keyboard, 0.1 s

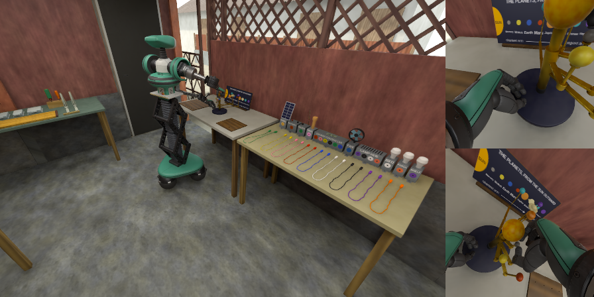R -32 681 2168, 0 100 -1, 81 1 58, 6, tips 18 31 106, 18 61 108, 6 44 70, -10 41 62, -22 40 55. L -108 818 2218, 50 84 -20, -38 0 -93, 6, tips 15 -36 124, 24 -57 125, 6 -58 125, -10 -41 66, -22 -39 60. Base. Camera 1659, -1 53 85, 100 1 0

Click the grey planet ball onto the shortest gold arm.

R> x6 thumb 0 -2 0 L> z5
